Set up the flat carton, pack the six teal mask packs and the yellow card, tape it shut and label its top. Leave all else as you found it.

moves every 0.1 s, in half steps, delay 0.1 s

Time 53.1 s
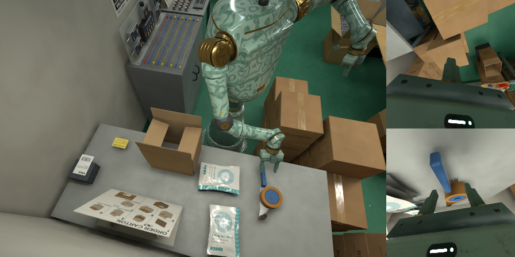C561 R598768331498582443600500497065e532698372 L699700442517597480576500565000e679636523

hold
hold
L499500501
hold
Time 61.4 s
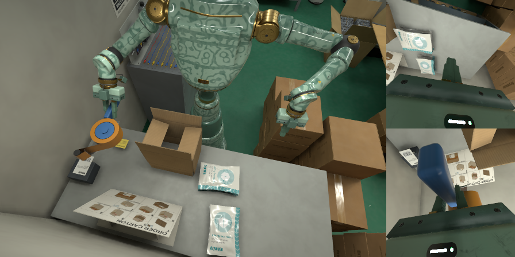C561 R410675364488582443598500480022e398670452 L597700353494597475597500478000e650635418

R496602510499502501500
R496604507e529548538
R496606507
R497606508499502499500
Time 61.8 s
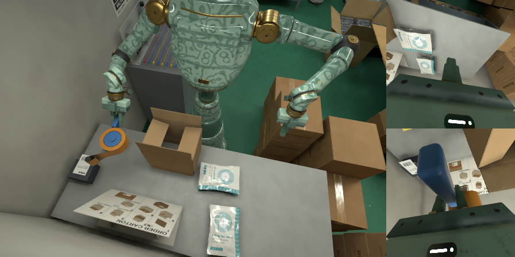C561 R409697365488582444598500479022e403681462 L597700353494597475597500478000e650635418

R497604508
R497602508
R499604507
R500604506
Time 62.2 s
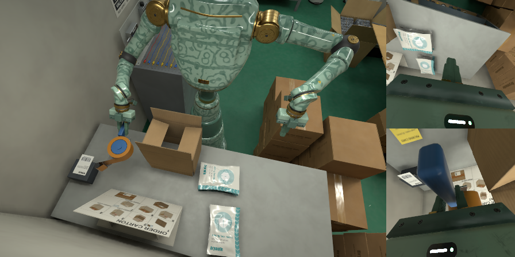C561 R408720366488582444598500478022e408687468 L597700353494597475597500478000e650635418

R499604507
R501602507
R503604506
R506602506
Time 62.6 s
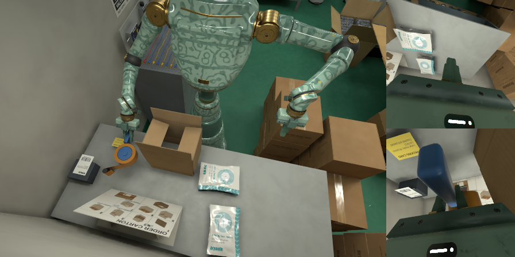C561 R408742367488582444598500478022e414692470 L597700353494597475597500478000e650635418

R507602504497502500500
R508602503
R511596503
R508558503
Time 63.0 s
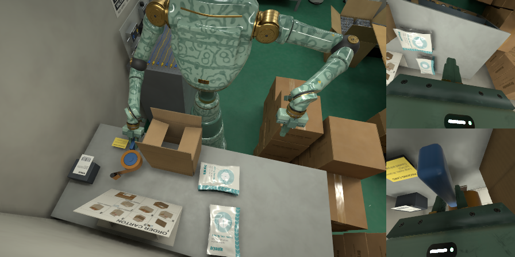C561 R409764368487582444597500477022e421696467 L597700353494597475597500478000e650635418

R504520501
R501498501
hold
R500502500
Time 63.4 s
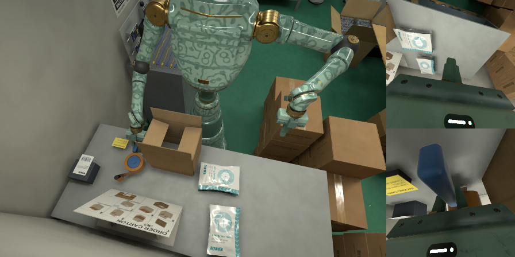C561 R410772368487582444597500477022e424698464 L597700353494597475597500478000e650635418

R500528500
R500552500
R501548501
R501528501
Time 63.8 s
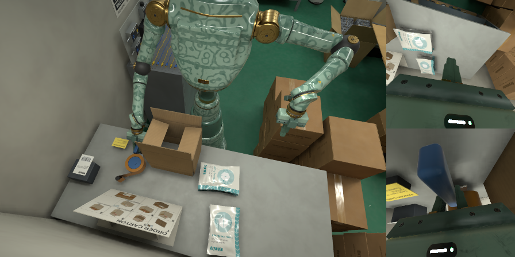C561 R410780368487582444597500477022e426698460 L597700353494597475597500478000e650635418

R501514501
R501508501
R501504501500500500500
hold
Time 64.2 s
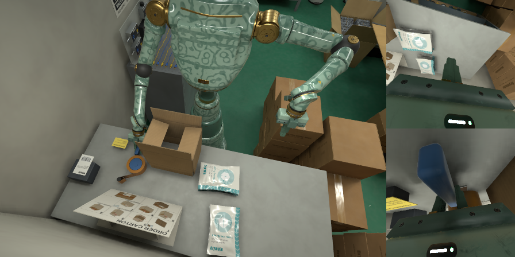C561 R410783368487581443597500477022e427698458 L597700353494597475597500478000e650635418

hold
R500502500503500500522 L472500505501520513540
R500500503503500500534 L445502512504542527540
R500498503 L428502515503550534540
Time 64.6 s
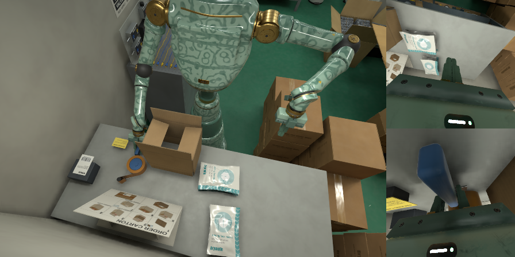C561 R410783368487581443597500477042e428698458 L593700354487596476595506469015e650634418

R500490506 L421502516500550537515
R503474517 L415500516495550538500
R505458531 L411498518493548538500
R510444541 L406498522490546538500
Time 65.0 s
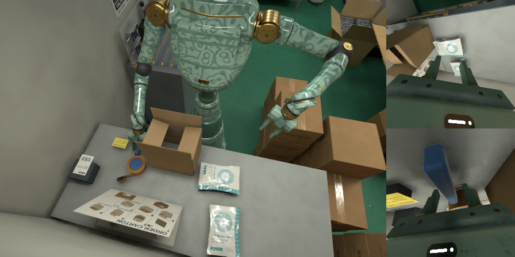C561 R411778371487582444597500477056e425699465 L574700358452587488570529434046e648647419

R507432541500500500540 L402498523486546539500
R491416525501500499540 L401498522484544541500e458600500
R477402505504500499534 L401496522483542542500e448600501
R475394494509500497500 L399496523481538544500
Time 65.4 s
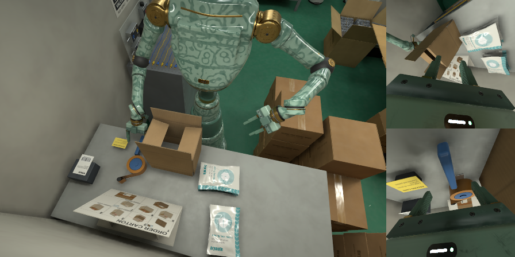C561 R410764377487582445597500477109e421698475 L556700362430571498539536416046e642662418

R477390488511500497500 L397496523477536545500
R486388486513500496500 L399496523476532546500
R494388483513500496500 L402496523476530546500
R504390479514498497500 L405498523473528546500
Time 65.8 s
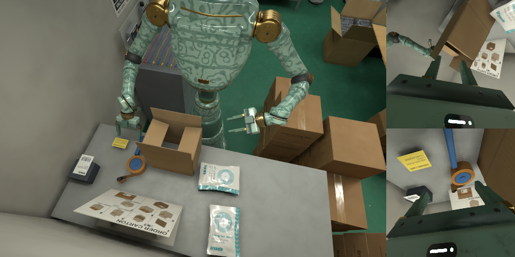C561 R406741375488586451597500477110e413691475 L534700367411545509505529404046e628681419

R516392473516498496500 L406498522471524548500
R533398468517500494500 L409498522471520551500e397568518
R547406465520500495500 L419498518474516548500e399556518
R564418462520500495500 L450498512483510531500
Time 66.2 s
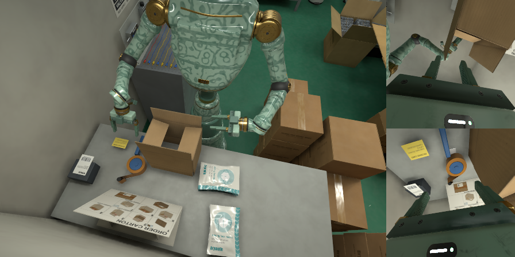C561 R412717368491592463597500477110e409686458 L513699372403511521480504402046e603699422

R578428460520500495500
R594446458521498496500 L501500501
R602462461520498497500
R606480466518500496500
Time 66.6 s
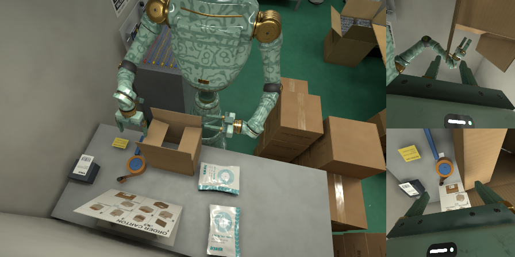C561 R428707361494597474598500478110e413681442 L511699372403507522478500402046e600700422

R606494468517500494500
R609506471517498494500
R611514473516498496500
R611520475514500497500
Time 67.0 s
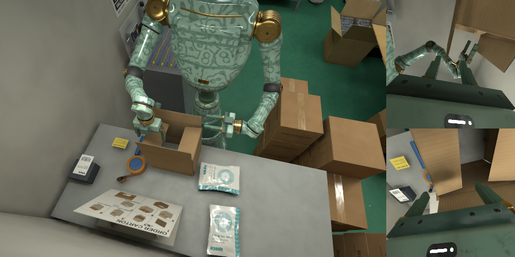C561 R450706354497599487598500478110e424677426 L510699372403507522478500402046e601700422

R601522480513500496500e578492457
R564516488
R523506497
hold
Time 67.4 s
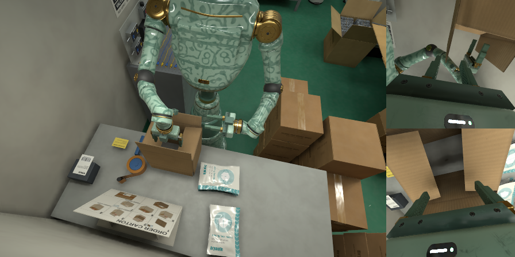C561 R467710350499600495598500478110e439674417 L511699372403507522478500402046e601700422

R497498503500500500500
R500500500
hold
hold
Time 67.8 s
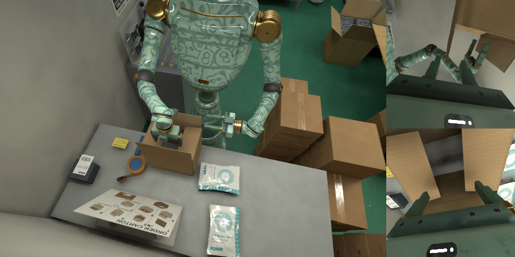C561 R467710351499600495598500478110e439674417 L511699372403507522478500402046e601700422

hold
hold
R499498501
R499498501
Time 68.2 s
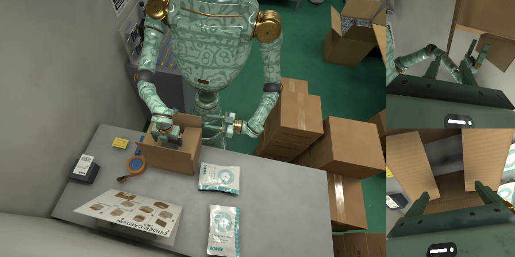C561 R467710351499600495598500478110e439674417 L511699372403507522478500402046e601700422

hold
hold
R497522506 L472502511
R497542508500502500500 L445504518499500499497
R496546510 L438502522497502500500
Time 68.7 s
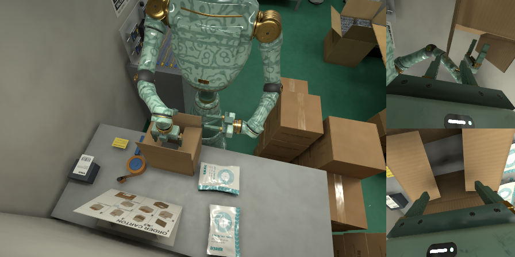C561 R467713351499600495598500478110e439677419 L507700374403507522478500402046e597701422

R496534510499502499500 L446502519497502500460
R499520507 L469502511500500500460
L490500504501500499487
L500500500504500499500
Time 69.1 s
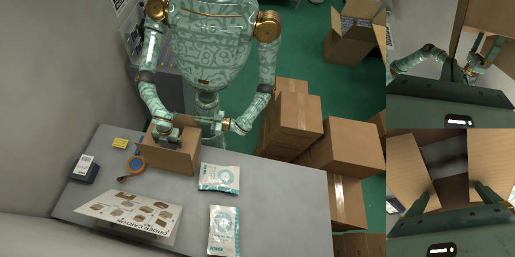C561 R466719353499600495597500477110e439679421 L498700377403507523477499403003e593702423

L499500496510500499500
L494500486526500495500
L492502474543500489500
L492508466555500488500
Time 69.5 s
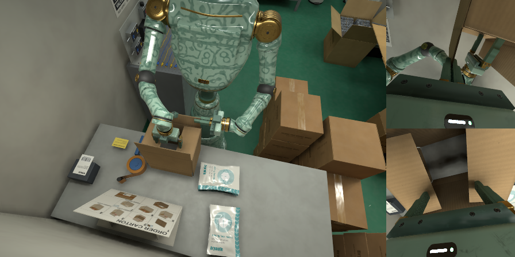C561 R466719353499600494597500477110e439679421 L497700375403507523477508403003e593702421

L492512463562500486500
L492516463565500484500
L492522466565500484500
L492526469565500484500
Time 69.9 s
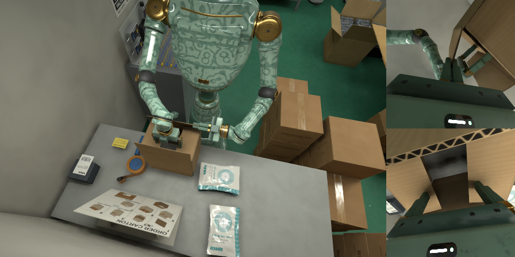C561 R466719353499600494597500477110e439679421 L496702368404506526480550416003e592698411

L493530473565500484500
L495532477565500484500
L495532480558500485519
L494522486520498489500
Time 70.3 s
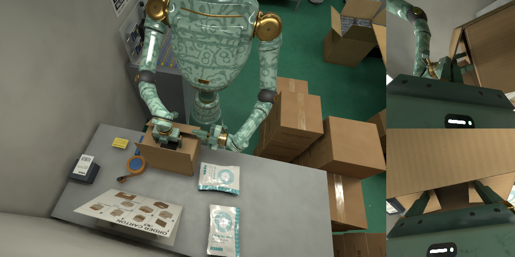C561 R466719353499600494597500477110e438679421 L494709362404504529489587453003e588694403

L496510490476498493531
L497500489446498494500
L499498484436496492516
L497494480434496492500
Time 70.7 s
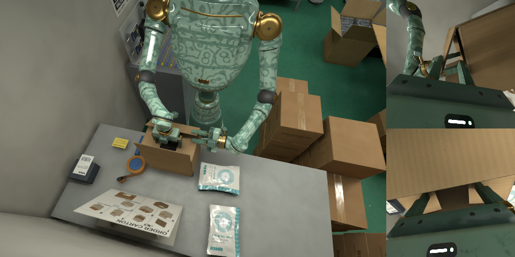C561 R466719353499600494597500477110e438679421 L494711360404511527493581442036e588694402

L497496480434496492500
L497498483434496492500
L494500489435496494500
L487508496436496495500
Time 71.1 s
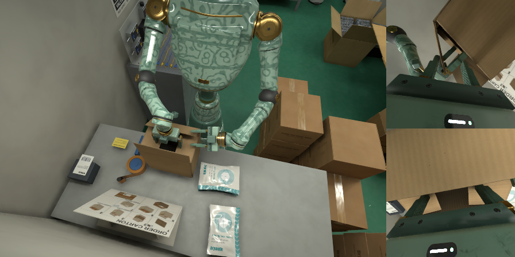C561 R466719353499600494597500477110e438679421 L493710356405527516498546411053e590694404

L480516503439496495497
L474522511446496494497
L473524518458496494471
L479522532470498496500
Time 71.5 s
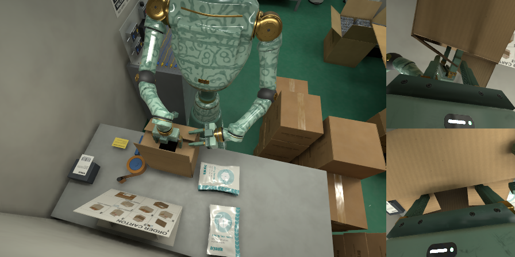C561 R466719353499600495597500477110e439679421 L490711356406533501501505400049e589697409

L488520542486498497479
L495518544504500499500e501514533
L498516535517500500500
L500512520514502500500
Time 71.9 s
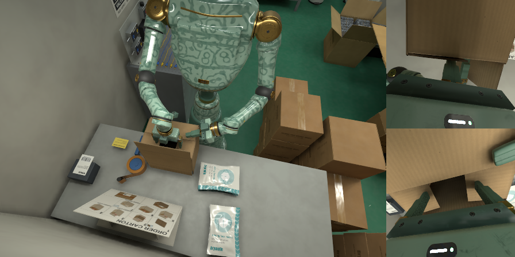C561 R466719353499600495597500477110e439679421 L487715363406534496502493400000e589701416

hold
hold
L501508501501500499500
hold
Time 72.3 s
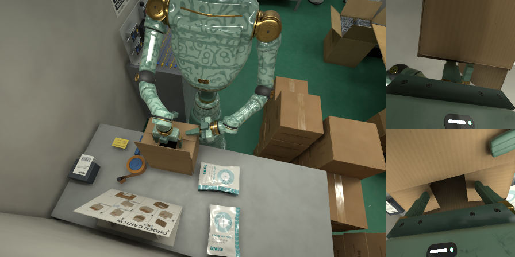C561 R466719353499600494597500477110e438679421 L487715365406534498501499400000e589701417

hold
R501500499
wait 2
R492454500496498493463 L500512503
R484406498492496486460 L500514503
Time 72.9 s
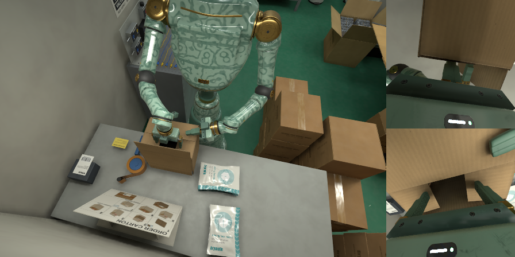C561 R466716353501600494597498477110e437678421 L487715365406533498502499400000e589701418

R486386491485498479460 L500514503
R496394482480500469460
R505410462476502462460e489494500
R506428441475504457460e511502494
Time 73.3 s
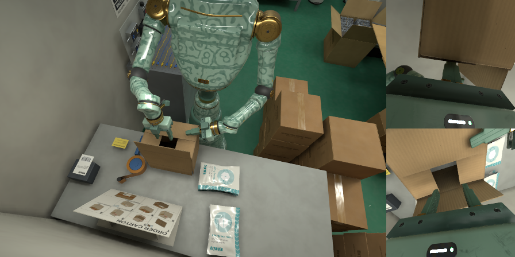C561 R464694349521596480595475480030e431674420 L487715365405532498502499400000e589702418

R506456418478504463470
R508482405480504472500
R518522424487502484500
R523552458
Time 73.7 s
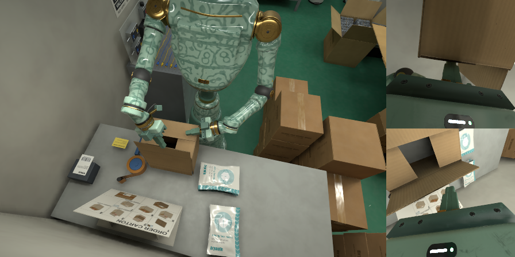C561 R466689334539586468587454482000e435673417 L487715365405532498502499400000e589702418

R517548500
R508526531
R505512542
R510510541
